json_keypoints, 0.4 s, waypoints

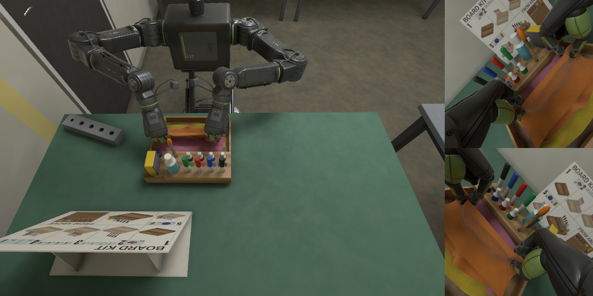R 548 -105 67, -6 -1 -100, 95 30 -6, 0, tips 16 32 124, 24 46 124, 6 45 125, -10 43 56, -22 41 51. L 539 74 71, -5 -1 -100, -96 29 5, 0, tips 14 -41 125, 26 -50 125, 6 -52 127, -10 -43 56, -22 -42 51. Base. Camera 1007 129 760, -51 -3 -86, -1 100 -2
{"right": {"points": [554.5, -104.6, 186.9, 538.0, -108.2, 67.7, 557.1, -102.2, 66.5], "thumb": [16.0, 31.7, 123.7], "index": [24.0, 45.7, 124.1], "middle": [5.8, 45.4, 124.8], "ring": [-10.4, 43.2, 56.1], "little": [-22.0, 41.5, 51.2]}, "left": {"points": [546.0, 75.4, 190.4, 529.9, 76.8, 71.1, 549.0, 71.1, 70.1], "thumb": [14.2, -41.2, 124.9], "index": [25.6, -49.7, 125.0], "middle": [5.7, -51.6, 127.1], "ring": [-10.4, -42.7, 55.9], "little": [-21.9, -41.9, 50.9]}, "base": [0.0, 0.0, 0.000]}

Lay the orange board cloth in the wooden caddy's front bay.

{"right": {"points": [561.9, -106.3, 176.9, 546.0, -110.1, 57.6, 565.1, -104.2, 56.6], "thumb": [17.8, 57.9, 113.5], "index": [19.0, 34.7, 118.7], "middle": [4.5, 34.3, 117.0], "ring": [-10.7, 42.6, 55.7], "little": [-21.1, 40.4, 52.2]}, "left": {"points": [555.5, 75.5, 180.4, 539.9, 76.9, 61.1, 559.0, 71.2, 60.2], "thumb": [18.8, -71.0, 110.5], "index": [20.2, -37.9, 119.4], "middle": [4.3, -33.6, 116.8], "ring": [-10.6, -42.4, 56.1], "little": [-21.5, -41.9, 50.8]}, "base": [-0.3, -0.7, 0.000]}
